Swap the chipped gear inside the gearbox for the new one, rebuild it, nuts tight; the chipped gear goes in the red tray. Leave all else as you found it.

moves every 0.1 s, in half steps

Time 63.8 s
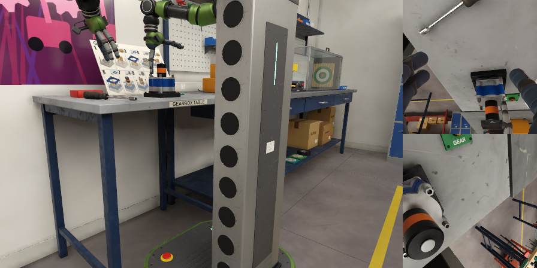C512 R459477566545579542559439553126t500400629i512601629m488601629e525429523 L413478500532593519449500586096t500557646i512444646m488444646e478430430

R396512556506336492500
R386512530508336493500t500495496
R384512503508338496500
R387512476508338499500t500496496
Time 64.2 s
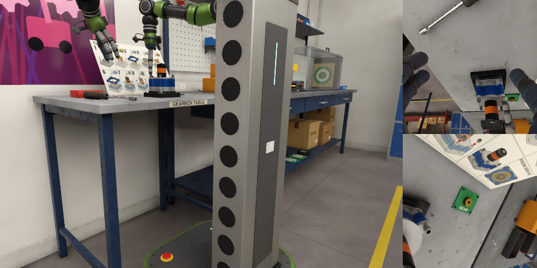C512 R440477574495579561496439579126t500398628i512601629m488601629e523429524 L413478500532593519449500586096t500557646i512444646m488444646e478430430

R395512449508338499500t500496496
R411512426509338502500
R430512405509338502500
R453512390506336505500
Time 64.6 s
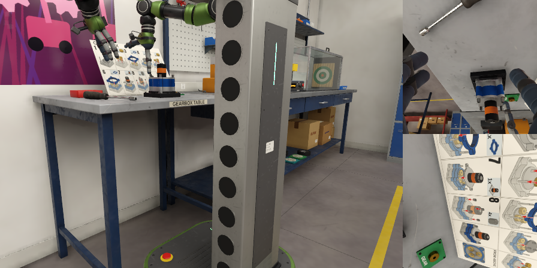C512 R422477564448578535437438546126t500397627i512601629m488601629e521428524 L413478500532593519449500586096t500557646i512444646m488444646e478430430

R478514382506336505500
R505514380504336505500
R532514383502336507500t500497496
R558514393499336507500t500497496
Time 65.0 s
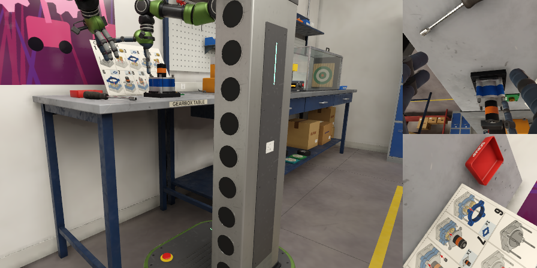C512 R419477544441578482424438479126t500397627i512601629m488601629e521428524 L413478500532593519449500586096t500557646i512444646m488444646e478430430

R580514407499336507500
R596514425497336508500
R609512445494336508500t500494494
R620512469492334507500t500493493
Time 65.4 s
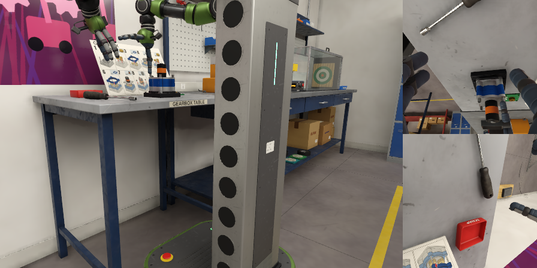C512 R433477529477579443468439428126t500400629i512601629m488601629e522429523 L413478500532593519449500586096t500557646i512444646m488444646e478430430

R625514496492334504500t500492492
R621514523490334503500t500491491
R613512547490336500500
R598510566490344497500t500489490
